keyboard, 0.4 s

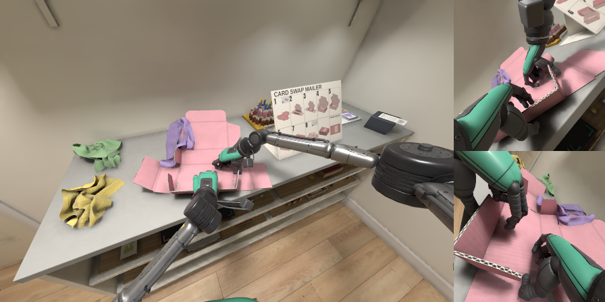R 10 489 423, 0 100 2, -96 0 28, 30, tips 16 16 107, 16 78 108, 6 43 74, -10 40 66, -21 39 60. L -46 462 320, -4 94 34, 7 34 -94, 37, tips 15 -21 124, 24 -72 125, 6 -73 125, -10 -40 66, -21 -39 59. Base. Head -6 33. Camera 488, 1 66 75, 100 -1 0

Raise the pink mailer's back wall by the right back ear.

R> z3 L> r47 s17 e1 x1
